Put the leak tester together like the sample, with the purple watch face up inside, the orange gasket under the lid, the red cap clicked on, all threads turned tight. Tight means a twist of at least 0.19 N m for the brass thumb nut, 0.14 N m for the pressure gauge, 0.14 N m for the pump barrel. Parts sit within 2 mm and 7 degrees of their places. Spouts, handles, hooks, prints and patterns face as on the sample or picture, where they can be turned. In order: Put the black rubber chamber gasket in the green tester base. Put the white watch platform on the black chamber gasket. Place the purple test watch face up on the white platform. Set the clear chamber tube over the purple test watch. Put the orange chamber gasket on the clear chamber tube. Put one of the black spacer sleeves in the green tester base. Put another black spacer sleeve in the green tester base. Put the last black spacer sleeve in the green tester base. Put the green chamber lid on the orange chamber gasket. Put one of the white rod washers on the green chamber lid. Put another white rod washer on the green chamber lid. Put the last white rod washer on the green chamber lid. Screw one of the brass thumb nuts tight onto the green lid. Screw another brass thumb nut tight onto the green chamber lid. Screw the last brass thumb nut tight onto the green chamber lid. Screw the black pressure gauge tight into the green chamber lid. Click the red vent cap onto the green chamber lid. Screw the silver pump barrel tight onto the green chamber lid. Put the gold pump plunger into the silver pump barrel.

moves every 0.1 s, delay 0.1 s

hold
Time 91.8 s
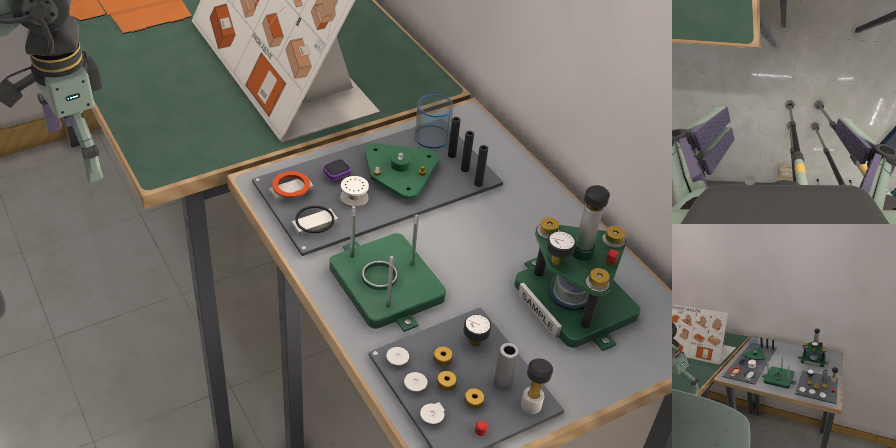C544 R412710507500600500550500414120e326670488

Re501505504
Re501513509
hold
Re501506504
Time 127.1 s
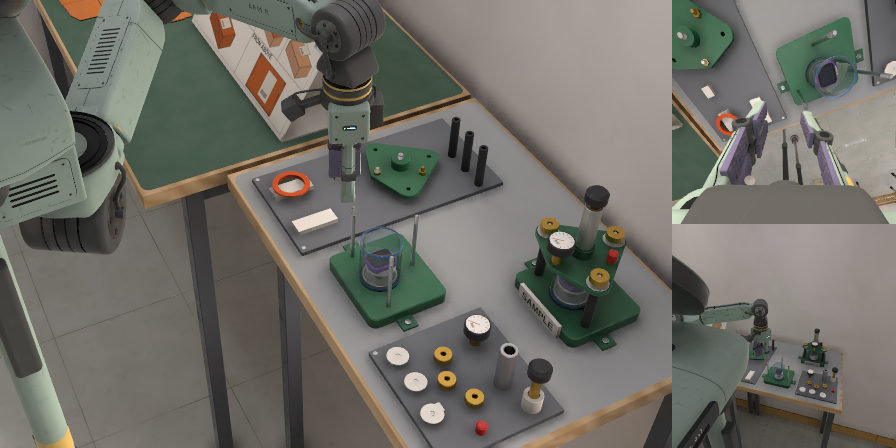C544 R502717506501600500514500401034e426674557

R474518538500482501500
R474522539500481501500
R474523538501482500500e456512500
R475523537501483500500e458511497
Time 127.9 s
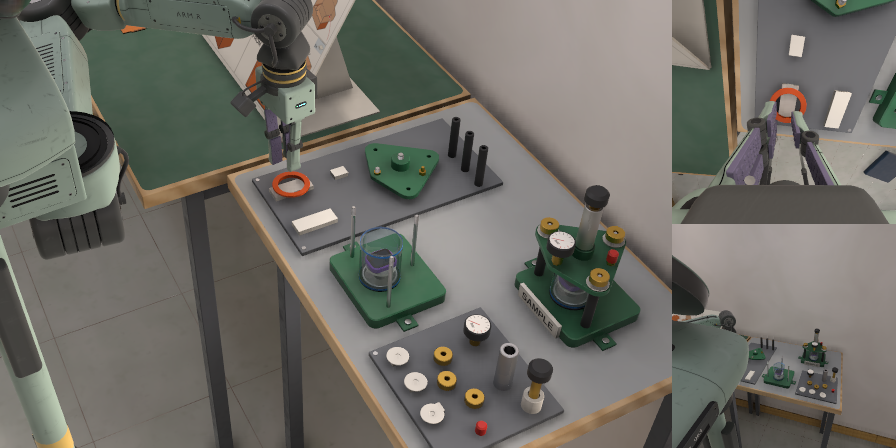C544 R481736536500600499560500420018e394686557

R497505503
hold
hold
hold
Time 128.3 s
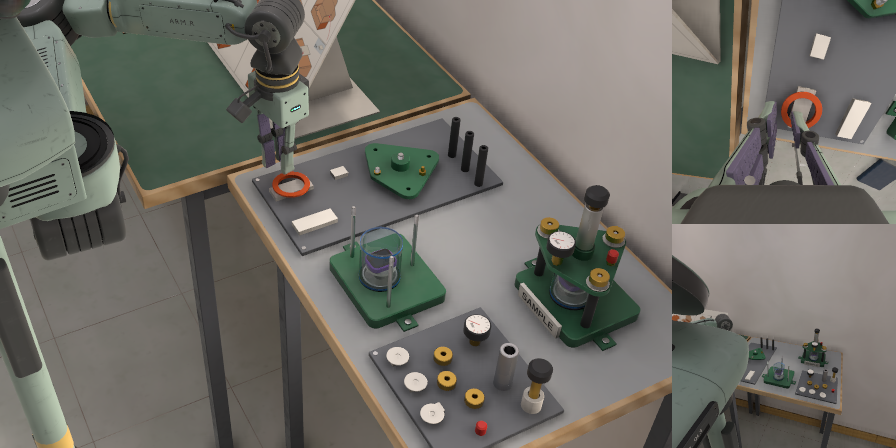C544 R480738538500600500563500422018e392687557

R499505499500492500500
R499510498500486500500
R499513498500489500500
R499514499
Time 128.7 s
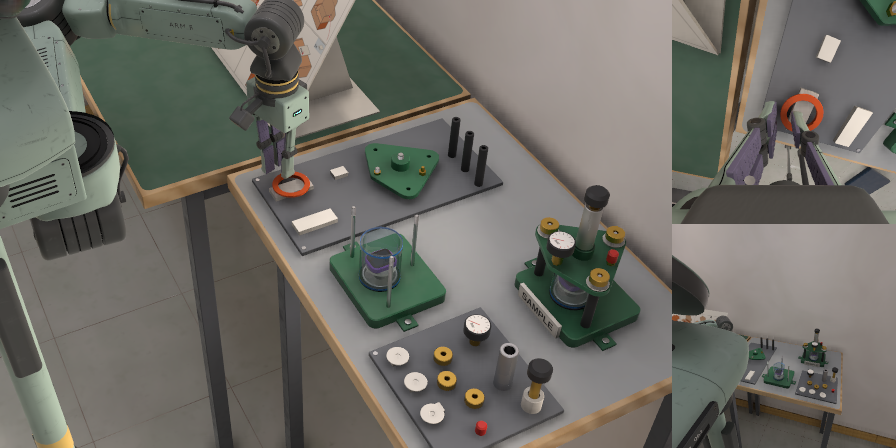C544 R480742537500600500573500432018e392687557

R500510499
hold
hold
R500499500500500500481
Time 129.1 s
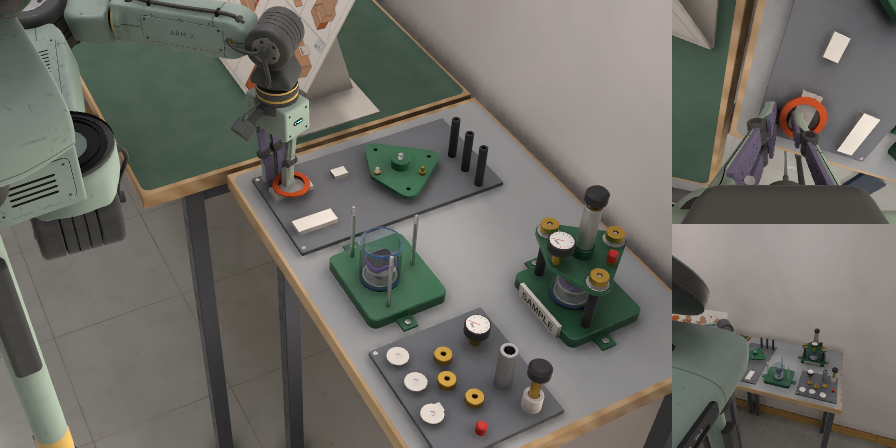C544 R480744537500600500573500432018e392688557

hold
hold
hold
hold
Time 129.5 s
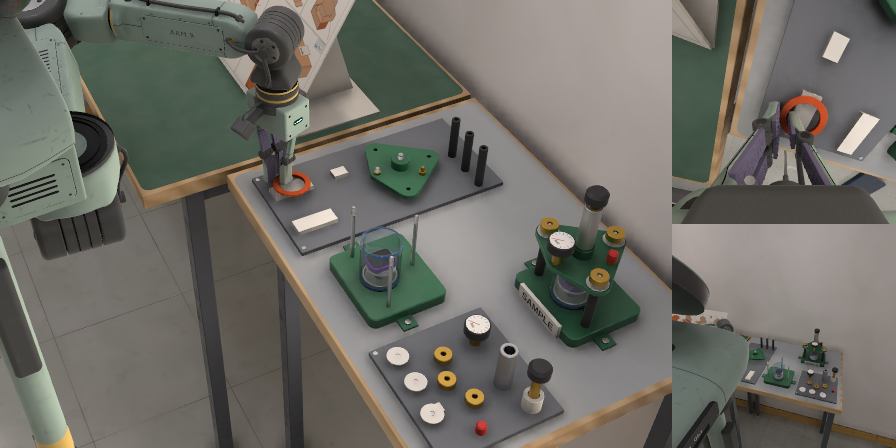C544 R480744537500600500573500432009e392688557

hold
R500499500
R500492500500499500500e500492498
R502484497500498500500
